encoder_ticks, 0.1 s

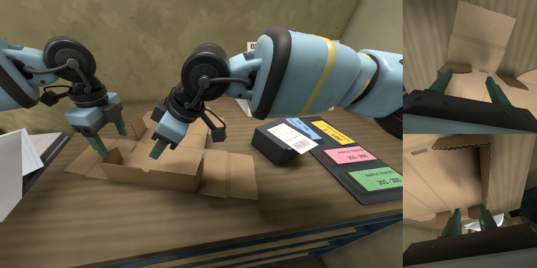R joints 141 16 -91 98 -75 59 2, 486 95 109, 9 53 -85, -99 16 0, 42. L joints 147 44 -102 98 -73 92 -46, 535 236 81, -1 0 -100, 99 -15 -1, 76. Torso joints 283. Base. Head -1 40. Camera 235 -2 354, 77 -1 -64, -2 -100 0
3649,2229,1016,3165,1192,2722,2072,42,3723,2548,885,3162,1213,3092,1520,76,283,0,0,2048,2037,2501

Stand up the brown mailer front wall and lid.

3676,2210,1006,3226,1181,2724,2157,42,3719,2555,882,3174,1200,3079,1523,76,282,0,0,2048,2036,2500
